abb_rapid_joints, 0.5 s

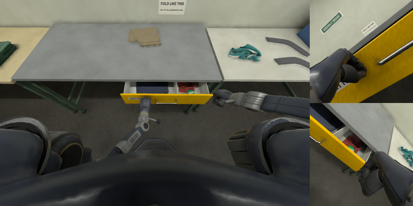R joints 83 103 -137 113 34 -16 68, 371 -368 903, -6 -1 -100, 99 8 -6, 0, tips 21 44 80, 17 48 125, 6 44 75, -10 40 66, -22 38 60. L joints -2 -9 -28 65 49 35 -43, 465 44 751, 70 -6 -71, -71 6 -70, 0, tips 15 -42 124, 21 -52 126, 4 -48 124, -13 -51 122, -27 -53 110. Torso joints 636. Base. Head 0 64. Camera 93 -2 1476, 44 0 -90, 0 -100 0
T_ROB_R: MoveAbsJ [83.1,103.4,-137.2,113.2,34.0,-15.8,67.7], vmax, fine, tool0;
T_ROB_R: g_MoveTo 0.0;
T_ROB_R: Set_thumb [20.8,44.0,80.2];
T_ROB_R: Set_index [17.3,48.1,124.6];
T_ROB_R: Set_middle [6.0,43.7,74.6];
T_ROB_R: Set_ring [-10.0,40.0,66.0];
T_ROB_R: Set_little [-22.5,38.5,60.0];
T_ROB_L: MoveAbsJ [-2.3,-8.7,-28.2,65.5,48.7,34.8,-43.4], vmax, fine, tool0;
T_ROB_L: g_MoveTo 0.0;
T_ROB_L: Set_thumb [14.5,-41.8,124.4];
T_ROB_L: Set_index [21.4,-51.6,126.0];
T_ROB_L: Set_middle [4.0,-47.9,123.8];
T_ROB_L: Set_ring [-12.6,-50.7,121.5];
T_ROB_L: Set_little [-27.1,-53.1,109.6];
Set_torso [635.9];
Set_base [0.0,0.0,0.0];
Set_head [0.0,64.1];

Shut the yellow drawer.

T_ROB_R: MoveAbsJ [83.0,103.4,-137.2,113.1,34.0,-15.7,67.7], vmax, fine, tool0;
T_ROB_R: Set_thumb [21.5,44.3,80.0];
T_ROB_R: Set_index [16.9,48.8,124.8];
T_ROB_R: Set_middle [6.0,43.3,74.7];
T_ROB_R: Set_ring [-10.0,40.0,65.9];
T_ROB_L: MoveAbsJ [-2.1,0.7,-30.9,58.3,55.9,35.1,-45.4], vmax, fine, tool0;
T_ROB_L: Set_thumb [14.7,-45.9,123.2];
T_ROB_L: Set_index [20.9,-49.0,125.0];
T_ROB_L: Set_middle [3.7,-50.9,125.5];
T_ROB_L: Set_ring [-12.7,-51.1,121.1];
T_ROB_L: Set_little [-27.2,-53.1,109.6];
